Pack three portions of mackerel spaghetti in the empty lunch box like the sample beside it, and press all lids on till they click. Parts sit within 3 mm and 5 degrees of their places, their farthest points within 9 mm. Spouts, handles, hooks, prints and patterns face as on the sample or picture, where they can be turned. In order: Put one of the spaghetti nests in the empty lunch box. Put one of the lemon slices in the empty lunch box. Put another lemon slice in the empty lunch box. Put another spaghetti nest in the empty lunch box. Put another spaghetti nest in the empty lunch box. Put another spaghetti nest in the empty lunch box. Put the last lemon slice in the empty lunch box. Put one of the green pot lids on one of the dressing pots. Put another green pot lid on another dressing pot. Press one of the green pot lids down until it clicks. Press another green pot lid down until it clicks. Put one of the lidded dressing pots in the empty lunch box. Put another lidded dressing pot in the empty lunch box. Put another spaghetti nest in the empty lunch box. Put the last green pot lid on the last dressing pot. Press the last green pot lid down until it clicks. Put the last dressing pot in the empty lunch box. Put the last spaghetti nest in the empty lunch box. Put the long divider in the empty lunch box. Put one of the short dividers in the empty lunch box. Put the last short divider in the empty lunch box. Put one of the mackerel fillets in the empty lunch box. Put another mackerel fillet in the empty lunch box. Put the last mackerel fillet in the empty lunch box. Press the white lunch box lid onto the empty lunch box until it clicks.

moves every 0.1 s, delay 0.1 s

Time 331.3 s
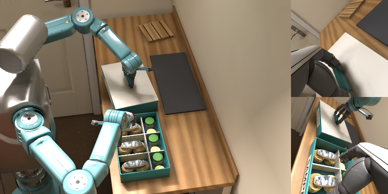C544 R483806514500600500536500593096t515489623i521605625m504604625e453762423 L484818604498600500524500403058t514494624i521431624m503411625e437746620

L493479499t501509500i499474501m501491500
L490468498i499472500m501495500
L488463497t500502500i498475498m501500500
L491468497t500498500i500496499m500503500e491478503
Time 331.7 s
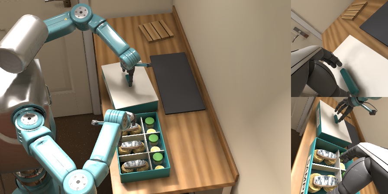C544 R483806514500600500536500593096t515489623i521605625m504604625e453762423 L482810604498600500524500403082t515502624i521408626m504402625e435741622

L495478498i500505501m500504500
L497488499i500509501
R500501500 Li500505501
L500500500
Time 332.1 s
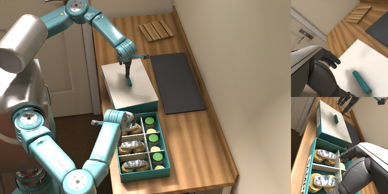C544 R483806514500600500536500593096t515489623i521605625m504604625e453762423 L479800603498600500524500403080t515500624i521405625m504406625e432735622

hold
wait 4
L500500499
hold
hold
